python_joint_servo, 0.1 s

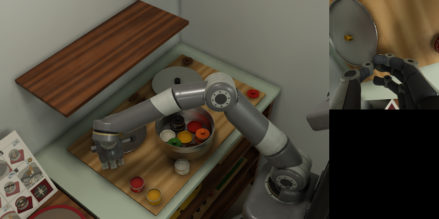R joints -3 40 31 81 -63 74 -111, 700 193 65, 24 -21 -95, -69 66 -32, 10, tips 0 -31 180, 30 -17 152, 0 2 169, -30 -16 152. Torso joints 616. Base. Camera 4 872 1321, 37 -58 -73, -86 -50 -4
arm.servo_j([-0.055, 0.690, 0.547, 1.416, -1.092, 1.299, -1.931])
arm.gripper.move(0.010)
arm.move_thumb(0.000, -0.031, 0.180)
arm.move_index(0.030, -0.017, 0.152)
arm.move_middle(0.000, 0.002, 0.169)
arm.move_ring(-0.030, -0.016, 0.152)
torso.move(0.616)
base.move(0.000, 0.000, 0.000)

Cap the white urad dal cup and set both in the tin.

arm.servo_j([-0.068, 0.630, 0.523, 1.489, -1.069, 1.344, -1.783])
arm.gripper.move(0.000)
arm.move_thumb(0.000, -0.018, 0.177)
arm.move_index(0.030, -0.016, 0.152)
arm.move_middle(0.000, -0.010, 0.163)
